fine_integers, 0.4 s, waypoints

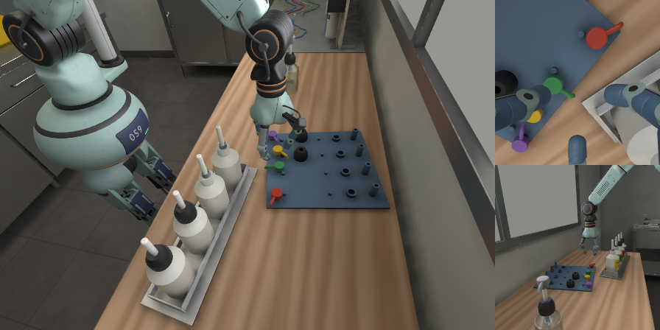R 561 -70 142, 0 -4 -100, -96 -29 1, 55, tips 0 -35 146, 31 17 146, -31 18 146. Base. Camera 642 -504 556, -23 64 -73, 97 23 -10
56086,-6970,14191,25015,-18463,424,5457,0,-3490,14615,3090,1711,14634,-3090,1774,14611,0,0,0

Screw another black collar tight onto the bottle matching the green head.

62918,3344,6589,26720,-15743,645,5506,0,-3434,14603,3101,1728,14633,-3086,1761,14606,1,1,0
